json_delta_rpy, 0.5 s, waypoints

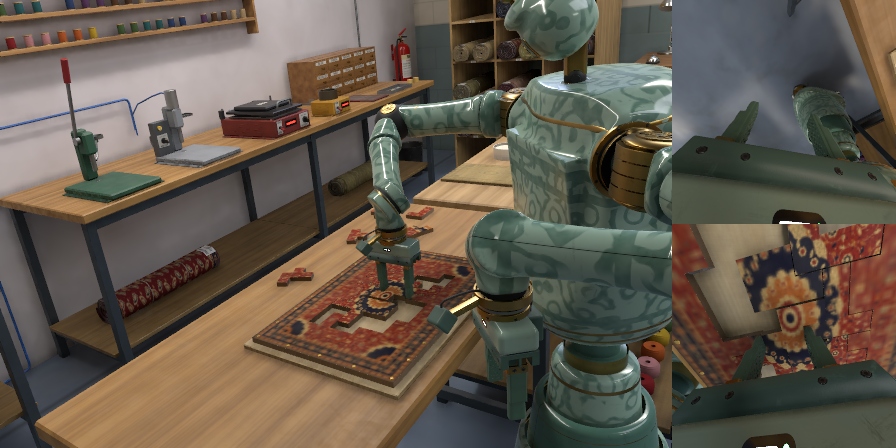R 389 -146 896, 0 0 -100, 76 -64 0, 54. L 331 392 1014, -1 0 -100, 0 -100 0, 69. Base. Camera 543 1003 1511, -3 -93 -36, -99 8 -12

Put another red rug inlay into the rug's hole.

{"right": {"position": {"x": 0.4, "y": 0.1, "z": -0.4}, "grip": 0.62}, "left": {"position": {"x": -0.1, "y": -0.2, "z": 0.1}}, "base": {"forward": 0.0, "left": -0.2, "turn_left": 0.0}}
